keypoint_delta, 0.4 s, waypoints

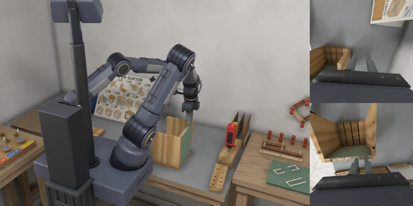R 176 807 1463, 1 100 1, 43 -2 90, 18. L 64 808 1650, -1 100 0, 43 0 90, 30. Base. Camera 1019, 0 43 90, 100 0 0

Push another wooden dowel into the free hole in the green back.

R500524500497499493501500501 L500500500500501501500500501 B500500500
